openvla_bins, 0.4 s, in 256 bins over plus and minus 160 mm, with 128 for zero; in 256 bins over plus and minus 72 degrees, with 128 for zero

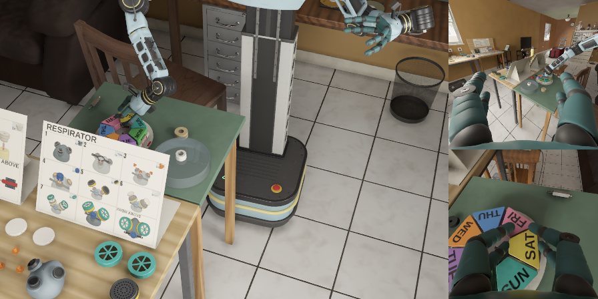R -363 -124 2067, -72 40 57, 15 -71 69, 19, tips 19 -20 129, 19 15 127, -19 31 131, -19 -30 131. L 408 -345 1753, -94 29 -18, -33 -66 68, 112, tips 19 66 131, 19 -66 131, -19 -66 131, -19 66 131. Base. Camera 1451, 0 -70 -71

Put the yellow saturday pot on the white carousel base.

128 128 128 128 128 128 91 128 119 130 128 139 131 128 140 131 128 116 131 128 128 128 128 128 128 255 128 128 128 128 128 128 128 128 128 128 128 128 128 128 128
